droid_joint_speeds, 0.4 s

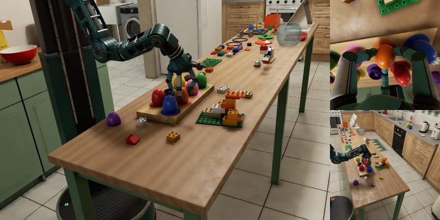R joints -21 17 95 30 -84 133, 463 210 64, 0 0 -100, -29 -96 0, 44, tips 0 -29 152, 26 15 152, -27 16 151. Torso joints 766. Base. Camera 1286 -474 487, -74 53 -41, 61 79 -8

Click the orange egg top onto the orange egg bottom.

[0.00, 0.03, 0.05, -0.01, -0.07, 0.05, 0.81, 0.000, 0.000, 0.000, 0.000, 0.000, 0.000, 0.000, 0.000, 0.000, 0.001, 0.000, 0.000, 0.000]
